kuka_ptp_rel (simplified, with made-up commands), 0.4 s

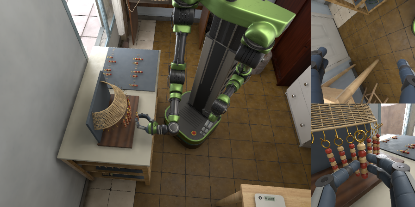R joints -39 30 51 92 82 14, 605 -86 139, 11 -99 -9, -99 -10 -3, 11, tips 0 -14 145, 12 14 147, -12 14 147. L joints 8 -34 134 0 -108 0, 301 253 21, 52 7 -85, -84 -12 -53, 126, tips 0 75 145, 12 -74 147, -12 -74 146. Torso joints 595. Base. Camera 953 406 1340, -36 -35 -86, -70 71 0

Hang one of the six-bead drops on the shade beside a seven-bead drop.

R: PTP_REL {A1 -0.02, A2 -0.65, A3 1.30, A4 0.05, A5 0.04, A6 -0.47}
R: GRIP(0.0)
L: PTP_REL {A1 -0.46, A2 -0.47, A3 0.40, A4 -0.02, A5 0.23, A6 0.46}
SET_base({forward 60.9, left 51.2, turn_left 0.08})
